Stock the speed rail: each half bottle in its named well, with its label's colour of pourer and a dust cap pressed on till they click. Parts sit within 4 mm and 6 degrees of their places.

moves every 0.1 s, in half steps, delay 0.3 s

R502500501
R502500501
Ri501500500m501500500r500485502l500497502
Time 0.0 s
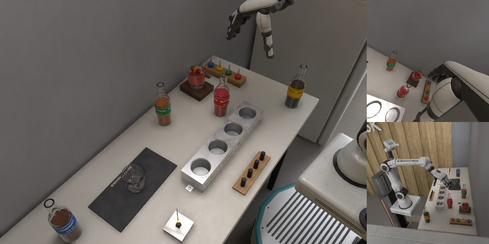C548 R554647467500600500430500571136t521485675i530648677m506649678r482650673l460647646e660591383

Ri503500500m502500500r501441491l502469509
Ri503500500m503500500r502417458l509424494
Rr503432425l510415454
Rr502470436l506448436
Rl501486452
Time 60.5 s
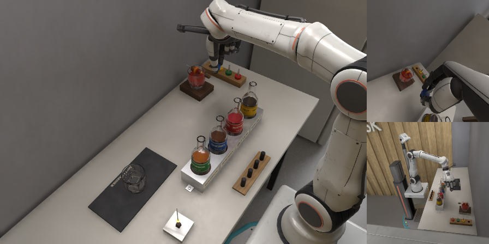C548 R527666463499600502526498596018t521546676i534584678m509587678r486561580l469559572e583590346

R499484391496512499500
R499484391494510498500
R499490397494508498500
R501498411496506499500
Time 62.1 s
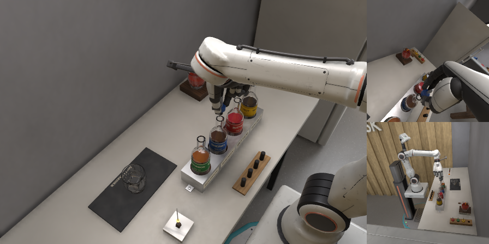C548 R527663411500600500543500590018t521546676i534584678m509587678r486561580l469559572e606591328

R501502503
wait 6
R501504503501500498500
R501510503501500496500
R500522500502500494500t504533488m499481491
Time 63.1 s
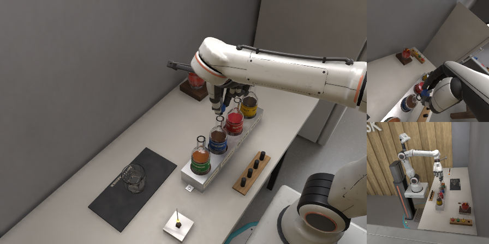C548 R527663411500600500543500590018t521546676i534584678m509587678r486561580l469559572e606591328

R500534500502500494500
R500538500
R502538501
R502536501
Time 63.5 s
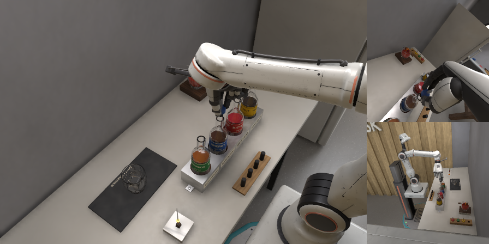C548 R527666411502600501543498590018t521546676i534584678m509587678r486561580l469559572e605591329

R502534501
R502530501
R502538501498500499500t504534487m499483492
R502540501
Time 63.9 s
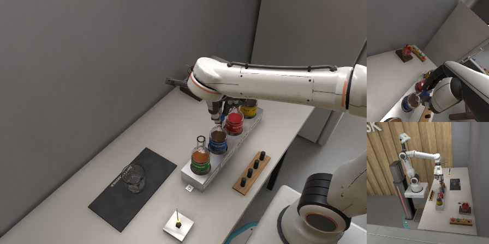C548 R527674412504600501543497590018t521546676i534584678m509586678r486561580l469559572e603591330

R502540501
hold
hold
R503536499
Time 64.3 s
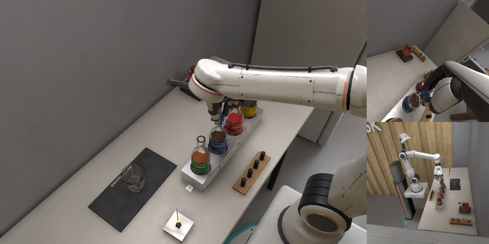C548 R527675412503600502543498590018t521546676i534583677m509586677r486561580l469559572e603590330

R503530499
R502520501
R502508501
R502498501
R502490501
R502488501
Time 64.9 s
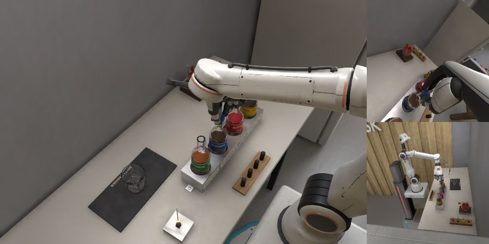C548 R527675412503600501543498590018t521545676i534583677m509586677r486561580l469559572e603591330

R500488500t503531489i497487495m499484494
Rt503534487i497485494m499483492
R499494502
hold
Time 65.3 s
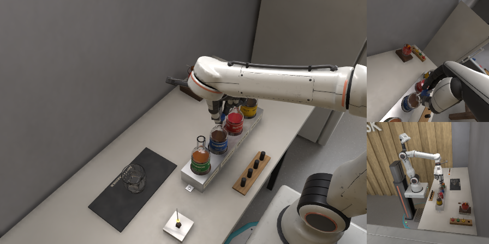C548 R527674412504600501543498590018t522546676i534583678m509586677r486561580l469559572e603591330

hold
hold
R503502499
R503506499
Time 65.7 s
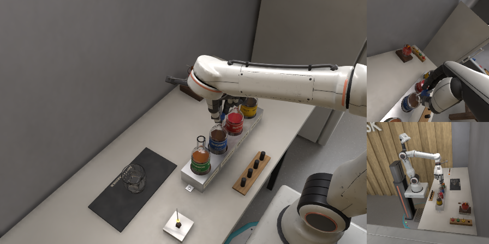C548 R527673412504600501543498590018t522546676i534583677m509586678r486561580l469559572e603591330

R500506500
R500502500
hold
hold
hold
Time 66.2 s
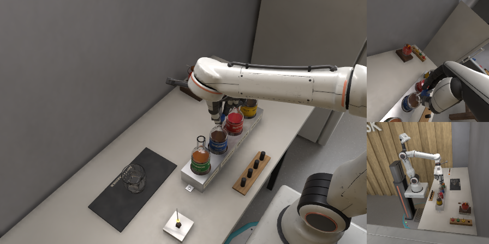C548 R527675412504600501542498590018t522546676i534583677m509586677r486561580l469559572e603591330

Rt501518495i498493498m499491497
Rt500501500i500500501m500499500
Rt500499500i500501500m500501500
Rt500499500i500502500m500502500
Rt500499499i500502499m500502499
R500498500t500498500i500503500m500503500
R500494500t500495500i500508500m500506500r500497504l501498504
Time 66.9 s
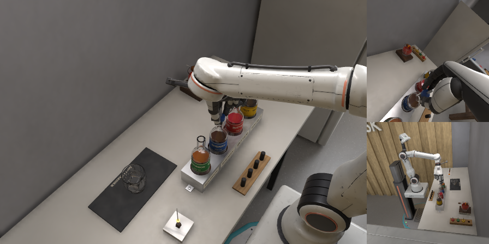C548 R527675412504600501543498590022t521543677i534584678m509588678r486561580l469559572e603591330

R501484503r500496505l500498505
R501462503t500498500m500503500r500498508l501497505
R499440502r500499505l501499506
R497428509l500500505
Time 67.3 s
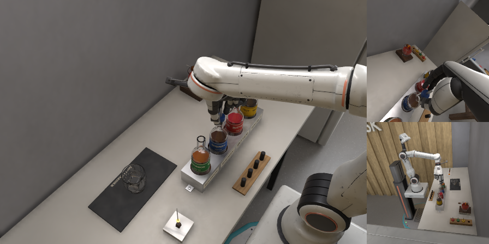C548 R527674412504600501543498590031t521539677i534591678m509593678r486559582l469558574e603591330

R491434524i499501500r500500503l500500504
R482460551r500500503
R475490574r500500503l501500502
R477514592r500500503l501500502
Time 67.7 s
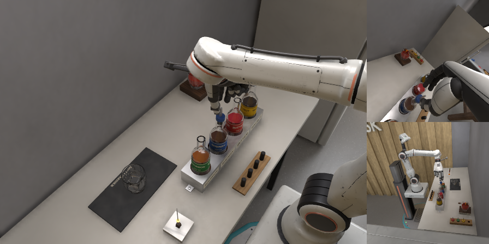C548 R527661413503600501543498590034t521538677i534593678m509594678r486557588l469556581e604591329

R485526601r500500503
R493530606
R501530607503502503500
R508530607
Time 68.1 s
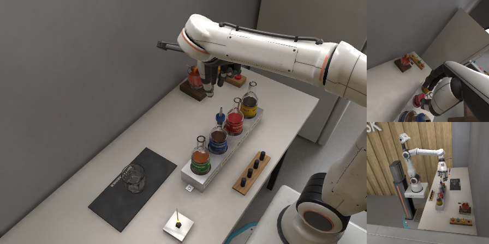C548 R522659430504600500543499590035t521539677i533594678m509594678r486557593l470556584e593589335

R512530607
R516530608
R518530609503502503500
R521530606
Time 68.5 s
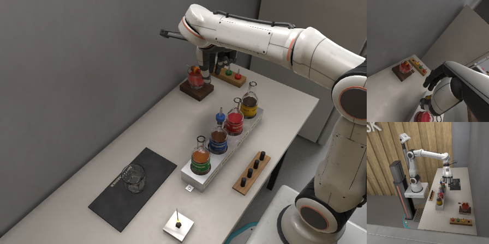C548 R522665453503600499543499590035t521539677i533594678m509594678r486557594l470556585e581590345

R523530606
R524530603
R526530605
R526530605504502501500
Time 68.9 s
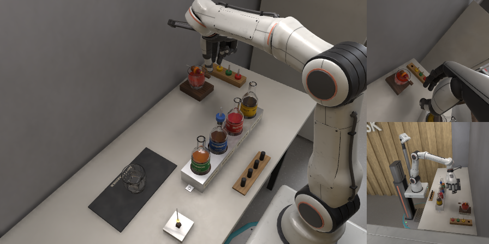C548 R526672476502600498544500590035t521539677i533594678m509594678r486557594l470556585e573593359

R524530603503502503500
R524534603
R524538598
R525550596504502501500
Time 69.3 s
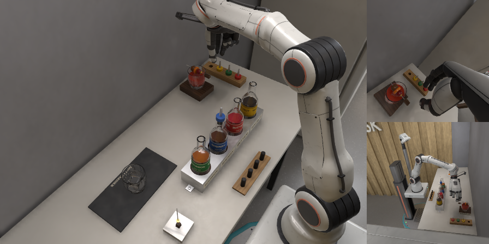C548 R531678499502600498545501589035t521539677i533594678m509594678r486557594l470556585e568600376

R522558587
R518566568
R513570552
R506562530
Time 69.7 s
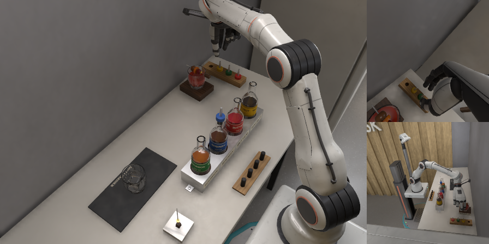C548 R536688521501600498545501589035t521539677i533594678m509594678r486557594l470556585e564613393

R503548514504500501500
R501528503
R501514498
hold
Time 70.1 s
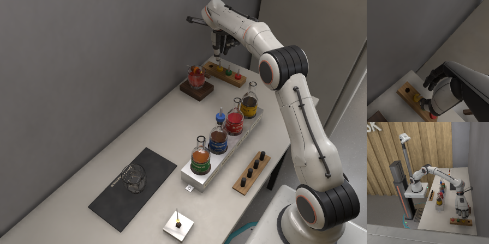C548 R538701531501600499545501589035t521539677i533594678m509594678r486557594l470556585e563623404

hold
hold
hold
hold
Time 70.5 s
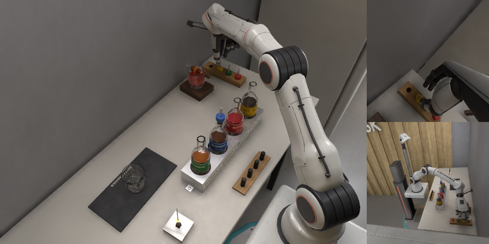C548 R538705531500600500545500589035t521539677i533594678m509594678r486557594l470556585e563624404

R499496496
hold
hold
hold
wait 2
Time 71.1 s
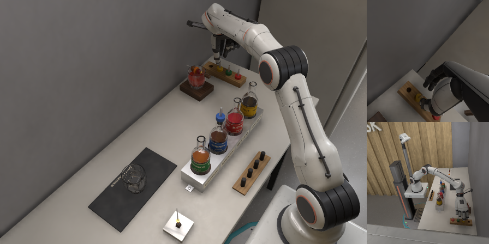C548 R538704531500600500545500589035t521539677i533594678m509594678r486557594l470556585e563624404

hold
R501502496
R499508496
R498522495
R497536497
R499544497
R501540498
R501530496
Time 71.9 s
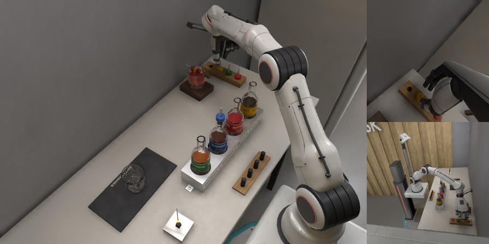C548 R538707531500600500545500589035t521539677i533594678m509594678r486557594l470556585e563624404

R501522496
R501512498
R501504498
hold
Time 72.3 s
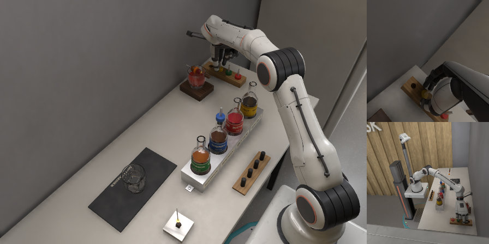C548 R537716531500600500545500589035t521539677i533594678m509594678r486557594l470556585e562626405

hold
hold
hold
R499498497t500505500i500496500m500495500
R499500497
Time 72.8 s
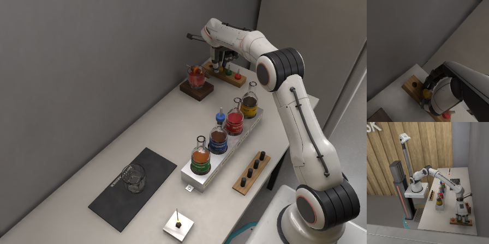C548 R537718531500600500545500589035t521539677i533594678m509594678r486557594l470556585e562627406

R501500498t500505500i500496500m500495500
Rt500504500i500496500m500499500
Rt500504500i500496500m500501500
Rt500499500i500496500
Ri500499500
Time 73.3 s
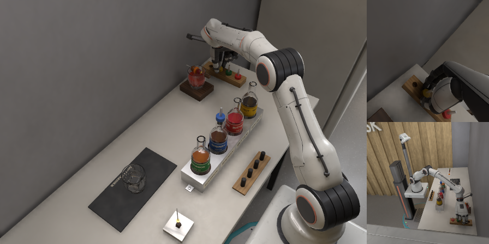C548 R537718531500600500545500589026t521543677i533590678m509590678r486557594l470556585e562627406

Rt501513496i499495498m500494498r500500498l500500498
Rt502526492i498490497m499488496r500500496l500500496
Rt502522493i499491497m499490496r500500496l501501496
R501492498t502521494i499490497m499490496r500500496l501501496
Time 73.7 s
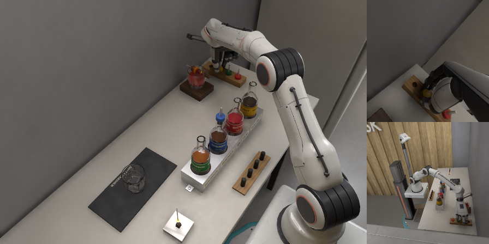C548 R537718531500600500545500589024t521544677i533587678m509591678r486557594l470556585e562627406

R501484498t502522493i498489496m500489496r500500496l501501497
R501460496r500500496l501501497
R502438490t502523492i498489496m500488495r500501496l500501497
R508420471t502525491i498488496m500487495r499501496l500501497
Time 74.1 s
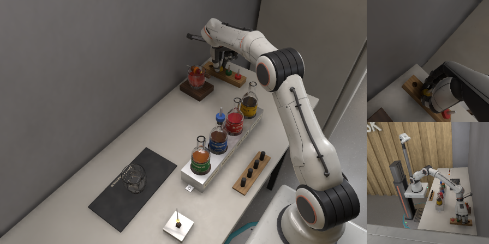C548 R537718531500600500545500589019t522548676i534587678m508589677r486557589l470557580e562627406

R513416452r499501496l500501497
R518422434t502527490i498487495m499486494r499501496l500501497
R521432420t503531488i498485494m499484493l500501497
R525440413r500502498
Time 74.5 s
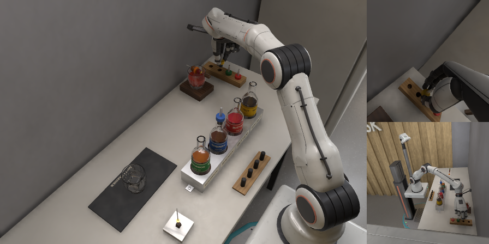C548 R538704527500600500545500589018t522548676i533586677m509589677r486558584l470558575e564621402

R527444408i497485495
R526446405r500502499
R525448407498502499500
R525448407
